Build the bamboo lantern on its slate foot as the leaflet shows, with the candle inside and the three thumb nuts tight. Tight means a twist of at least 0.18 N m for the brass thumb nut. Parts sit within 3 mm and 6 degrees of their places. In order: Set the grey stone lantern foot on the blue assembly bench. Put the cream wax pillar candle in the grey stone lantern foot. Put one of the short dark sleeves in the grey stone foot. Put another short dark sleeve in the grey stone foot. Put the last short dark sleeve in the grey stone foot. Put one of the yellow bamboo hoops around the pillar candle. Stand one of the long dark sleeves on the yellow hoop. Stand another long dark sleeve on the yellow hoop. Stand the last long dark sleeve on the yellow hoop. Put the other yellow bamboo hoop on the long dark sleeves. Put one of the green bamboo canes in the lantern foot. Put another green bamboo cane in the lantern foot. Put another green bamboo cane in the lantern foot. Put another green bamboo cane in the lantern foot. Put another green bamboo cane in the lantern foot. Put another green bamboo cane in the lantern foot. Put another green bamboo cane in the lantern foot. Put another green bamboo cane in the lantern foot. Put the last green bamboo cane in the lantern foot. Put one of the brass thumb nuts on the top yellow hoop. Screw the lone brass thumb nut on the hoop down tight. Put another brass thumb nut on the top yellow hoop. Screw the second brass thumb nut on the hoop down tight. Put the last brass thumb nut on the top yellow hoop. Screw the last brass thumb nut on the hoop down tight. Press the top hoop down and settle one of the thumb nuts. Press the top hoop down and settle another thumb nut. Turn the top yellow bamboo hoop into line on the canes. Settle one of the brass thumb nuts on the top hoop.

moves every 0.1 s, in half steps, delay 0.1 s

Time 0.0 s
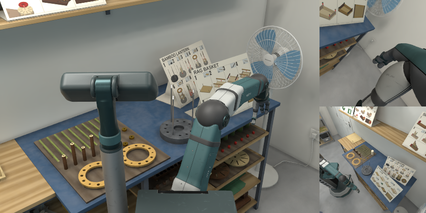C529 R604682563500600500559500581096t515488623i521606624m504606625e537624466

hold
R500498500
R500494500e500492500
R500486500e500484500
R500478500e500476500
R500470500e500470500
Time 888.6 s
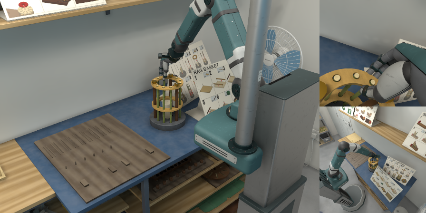C529 R500668639483599496473500596024t516529624i522568626m504568626e550555559

R500500498500500500500t499487500i500510499m500510499
Rt499490500
Ri500504500m500503500
hold
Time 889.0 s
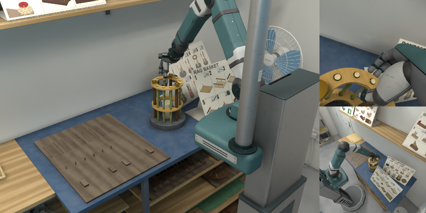C529 R500668639483599496473500596043t516520624i522577625m504578625e550555559

Ri499498500
R500496500
R500482500500498498500
R500468500502494496500t500499500i500501500
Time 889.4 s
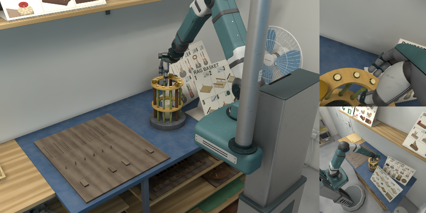C529 R500667639483599495473500596044t515517624i521576625m504577626e550555559

R502458494502492494500
R507460484504488492500t500496500i500504500m500504499
R516474465506484490500t500496500
R524490449507478486500t500494500i500505500m500505500
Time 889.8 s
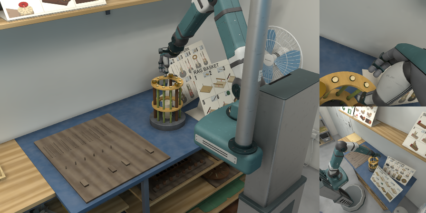C529 R501660638488599496467500595046t515516624i521578625m504577626e552551554

R527496441507476484500t500495500i500505500m500505500
R529498437507476484500t500495500i500505500m500505500
R529500437507476484500t500494500i500505500m500506500
R527500439505476484500i500504500
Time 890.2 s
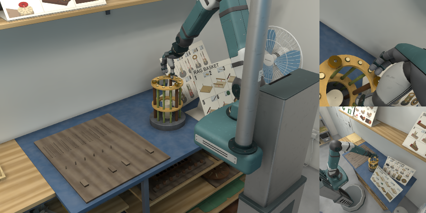C529 R507658626498600501452498588058t515510624i521584625m504584625e556546546

R525502445505478486500t500495500i500505500m500504500
R524508451505480488500i500503500
R520514465504484490500
R515516477502490492500
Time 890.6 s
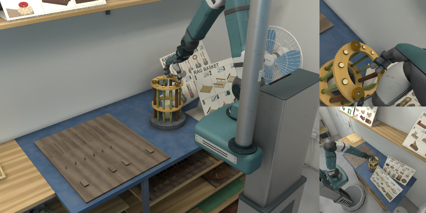C529 R513659614508599507438499579069t515505624i521589625m504589625e560543538

R508510490
hold
hold
hold
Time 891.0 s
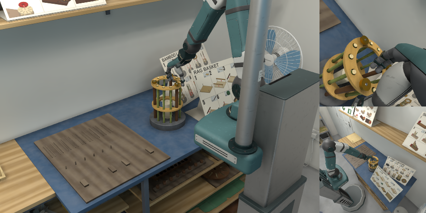C529 R515661611511599508435501576070t515504624i521589625m504589625e561542537

R500504498504488492500
R498510496507474484500
R498514496511466479500
R498514496513464479500
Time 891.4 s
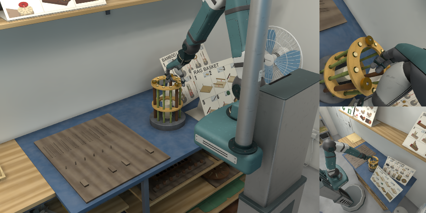C529 R515662611517598514426504567070t515504624i521589625m504589625e560542538

R500514494513464479500
R500514494513468483500
R498508498510480490500
hold
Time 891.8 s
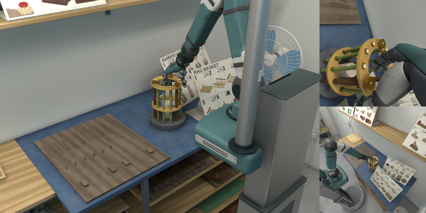C529 R515665611525593528413509548070t515504624i521589625m504589625e558543539

R500500500
hold
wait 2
Rt500506500i500495500m500495500
hold
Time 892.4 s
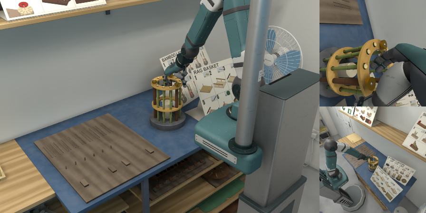C529 R515665611525592529412509547070t515504624i521589625m504589625e558543539

Ri500495500m500495500
Rt500505500i500495500m500495500
Rt500505500i500495500m500495500
Ri500495500m500495500
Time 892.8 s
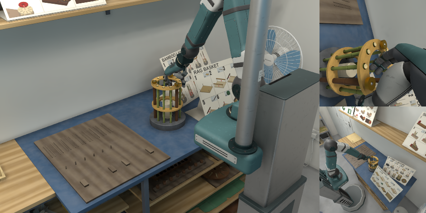C529 R515665611525592529412509547057t515511624i521582625m504583625e558543539

Rt500504500i500495500m500495500
Rt500504500i500495500m500495500
Rt500504500i500495500m500495500
Rt500504500i500501500m500495500
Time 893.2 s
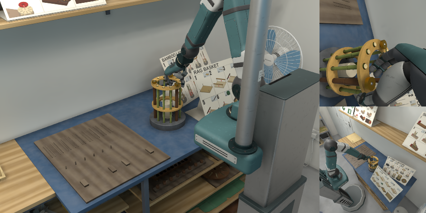C529 R515665611525592529412509547046t515516624i521577625m504576625e558543539

Rt500504500i500501500m500495500
Rt500504500m500495500
Rt500504500m500495500
Rt500504500m500495500
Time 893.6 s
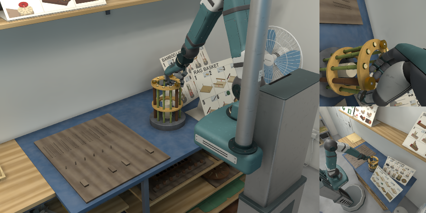C529 R515665611525592529412509547039t515520624i521578625m505570625e558543539

Rt500504500m500495500
Rt500504500m500495500
Rt500504500m500495500
Rt500504500m499500500
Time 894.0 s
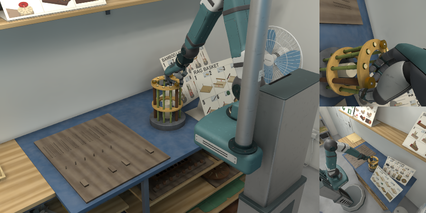C529 R515665611525592529412509547032t515525624i521578625m505565625e558543539

Rt500504500m500501500
Rt500504500
Rt500504500
Rt500499500m500499500
Rt500503499i500496500m500497499
Rt500508497i500494499m500496498
Rt500511497i500493499m500496498
hold
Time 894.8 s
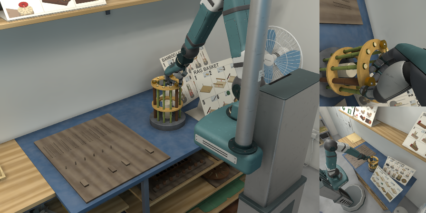C529 R515665611525592529412509547025t516530624i521575625m504565625e558543539

Rt500510497i500494499m500496499
Rt500512497i500493499m500495499
Rt500513496i500492499
Rm500495498
Rt500514496m500493498
Rt501523491i501487497m500490496
R500502500t503534484i500479494m501486494
Rt503535484
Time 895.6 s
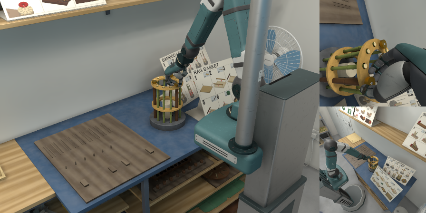C529 R515665611525592529412509547021t517532624i520571624m504564625e558543539

R498504500i501485496m501485493
hold
Rt501535483
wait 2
R498504500496504500500
R498504500494508502500
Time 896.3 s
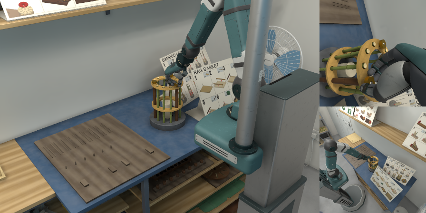C529 R516665611525592530412508547018t518532624i520568624m505564625e558543539

R498504502492514506500
R498504502490518508500
R498504502488522511500
R498504504489524513500
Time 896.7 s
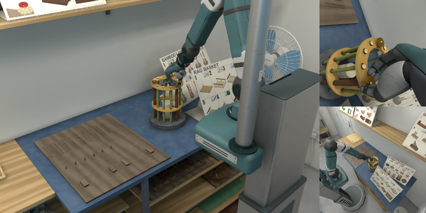C529 R515665611522595523417506555018t516532624i520567624m505564625e558543539

R498504504491526514500
R498504504491526514500t503535483i500488496m500483493
R498504504491526514500
R498504504491524514500
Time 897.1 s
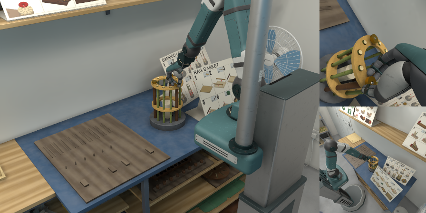C529 R515665611516598513428502569018t514532624i521566624m505565625e559543540

R498504504494516510500
Rt507535483i500491497
hold
hold
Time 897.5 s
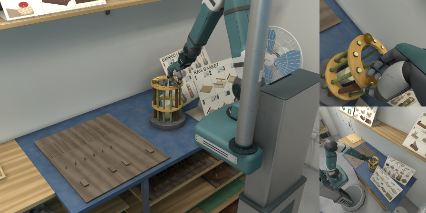C529 R515665611510599508436500577017t512533623i521564623m504565625e559543540

R498500502500500500500
hold
R498502502
hold
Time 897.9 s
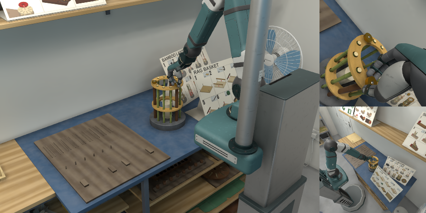C529 R515665611510599508436500577017t513533624i521565623m504566625e559543540

R500500500500500500500
Rt508535483m500481493
hold
hold
R500500500500500500500
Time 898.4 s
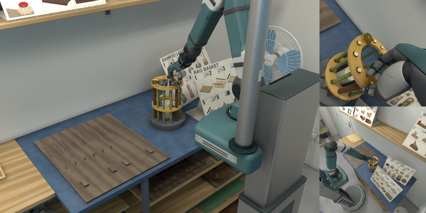C529 R515665611510599509435500576017t514533623i521565624m503566625e559543539

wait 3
Rt505527488i499492498m502484494
Rt502511496i500497499m501494498
Rt500499500i500501500m500501500
Rt500497500i500503500m499503500
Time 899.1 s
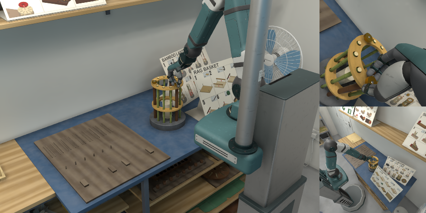C529 R515665611510599509435499576017t515533623i521565624m503566626e559543539

Rt500496500i500506500m499504500
Rt501485500i500512501m500511499
Rt501485500i500509501m501508499
Rt501490501i500504502
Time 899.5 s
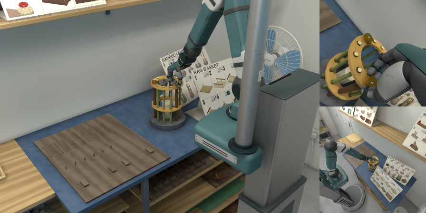C529 R515665611510599509435500576029t514527624i521571624m502572626e559543539

Ri500500501
Rm501500500
hold
hold
R498498502500492494500t500497500i500504500m500502501
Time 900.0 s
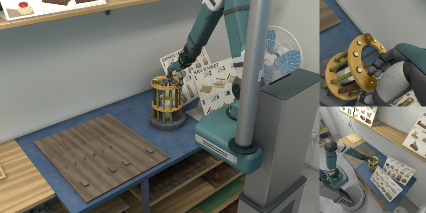C529 R515665611510599509435500576044t515517625i521576625m504577625e559543539

R496498502503482488500
R496500500507476484500i500503500m500502500
R498502498507476486500
R500502498504484490500
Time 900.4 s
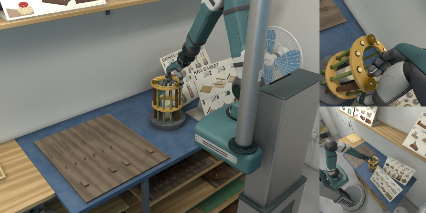C529 R515665611516598513428503569049t515515625i521579625m504579626e559543539

R500502500502494496500
hold
hold
hold
